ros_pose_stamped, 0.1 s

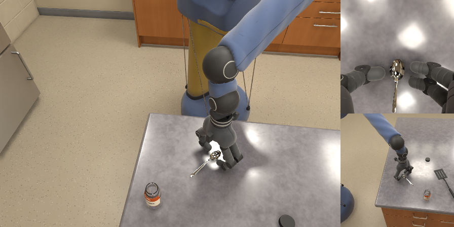R 654 -730 12, 3 0 -100, 100 6 3, 42, tips 0 -33 159, 15 32 160, -15 32 160. Camera 940 -1110 758, -53 38 -76, 60 80 -2
pose: {position: {x: 0.6535, y: -0.7304, z: 0.0120}, orientation: {x: 0.687, y: 0.726, z: 0.011, w: 0.008}}
gripper: {position: 0.0420}
thumb: {thumb_x: 0.0000, thumb_y: -0.0328, thumb_z: 0.1586}
index: {index_x: 0.0152, index_y: 0.0317, index_z: 0.1600}
middle: {middle_x: -0.0152, middle_y: 0.0317, middle_z: 0.1600}

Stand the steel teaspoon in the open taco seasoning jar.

pose: {position: {x: 0.6538, y: -0.7304, z: 0.0060}, orientation: {x: 0.687, y: 0.727, z: 0.011, w: 0.008}}
thumb: {thumb_x: 0.0000, thumb_y: -0.0329, thumb_z: 0.1589}
index: {index_x: 0.0152, index_y: 0.0309, index_z: 0.1603}
middle: {middle_x: -0.0152, middle_y: 0.0309, middle_z: 0.1603}
